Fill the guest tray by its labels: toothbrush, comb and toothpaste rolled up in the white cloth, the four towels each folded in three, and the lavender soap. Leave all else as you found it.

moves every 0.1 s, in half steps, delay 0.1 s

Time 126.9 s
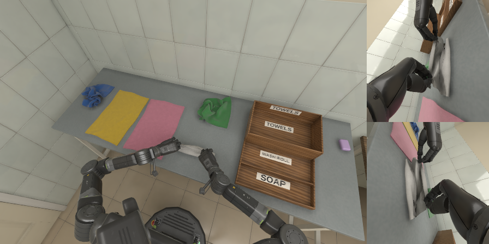C558 R515728342520578560435465567000t513550620i518555626m503556626r487548622l472550609e579693244 L472728359525578558407535493000t515453621i521443626m504448624r487451622l472449609e362719322

hold
R498502492501502497500 L496502495502500499500
R496504489503502497500 L495506489504500499500
R494506487504500499500 L494506487
R494508487504500499500 L496506487504500499500
R495508489504500499500 L496508489504500499500
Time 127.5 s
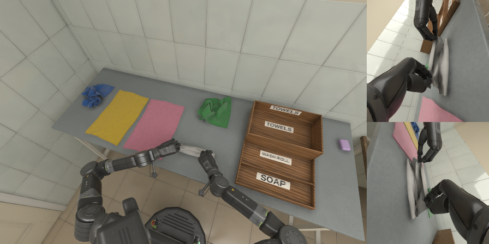C558 R514730340521576561435464567000t513550620i518555626m503556626r487548622l472550609e579695243 L471730357525576560407536494000t515453621i521443626m504448624r487451622l472449609e361720320

R496508489504500499500 L495508489504500499500
R495508489504500499500 L494508487504500499500
R494506487504500499500 L494508487503500497500
R494508487504500499500 L495508489503500497500
R496508489504500499500 L495508489504500499500
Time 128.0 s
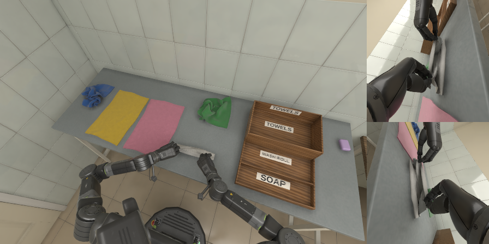C558 R513732337522574564435463566000t513550620i518555626m503556626r487548622l472550609e579698241 L470732354527574562408538495000t515453621i521443626m504448624r487451622l472449609e359723317

R497510490504500499500 L496510489504500499500
R495512491503500497500e501506496 L497512490504500499500
R495514491503500497500 L495514491506500498500
R495512491506500498500 L496512493506500498500
R497512490506500498500 L496512493504500499500
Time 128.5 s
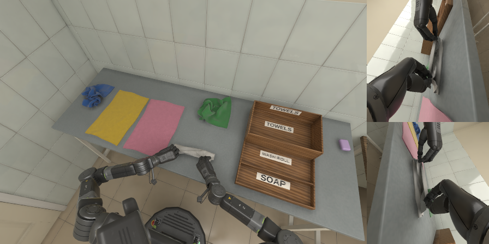C558 R512736335523571567434461564000t513550620i518555626m503556626r487548622l472550609e579701239 L469736352528571565408539497000t515453621i521443626m504448624r487451622l472449609e357726313

R497512490 L498512492504500499500
R498508494502500499500 L498508494
hold
hold
hold
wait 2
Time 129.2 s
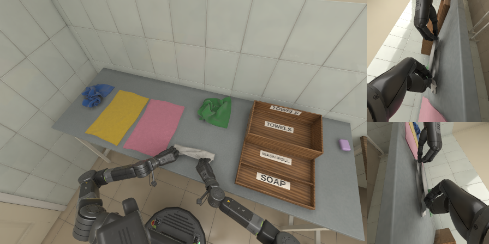C558 R512738334524570568434460564000t513550620i518555626m503556626r487548622l472550609e578703237 L469738351528570566408539497000t515453621i521443626m504448624r487451622l472449609e357727311

hold
hold
hold
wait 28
R499502498 L499502496
R499506496 L498506494
